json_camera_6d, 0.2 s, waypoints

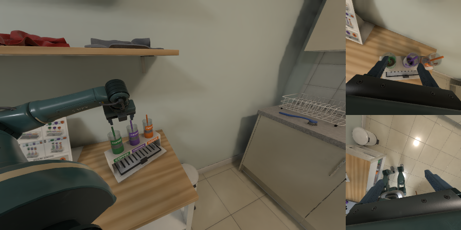R 422 17 92, 0 89 45, 83 25 -50, 110. L -241 23 543, -30 47 83, 86 -23 45, 78. Base. Head 34 27. Camera 553, 0 -89 -45
{"right": {"position": [0.422, 0.017, 0.092], "rotation": [0.562, -0.371, 0.739, 0.827, 0.253, -0.502], "gripper": 0.110}, "left": {"position": [-0.241, 0.023, 0.543], "rotation": [-0.406, -0.851, 0.333, 0.862, -0.235, 0.449], "gripper": 0.078}, "base": [0.000, 0.000, 0.000], "head": [0.597, 0.466]}

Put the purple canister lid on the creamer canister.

{"right": {"position": [0.422, 0.017, 0.092], "rotation": [0.562, -0.371, 0.739, 0.827, 0.253, -0.502], "gripper": 0.110}, "left": {"position": [-0.272, 0.038, 0.516], "rotation": [-0.524, -0.806, 0.277, 0.761, -0.296, 0.578], "gripper": 0.078}, "base": [0.000, 0.000, 0.000], "head": [0.597, 0.466]}
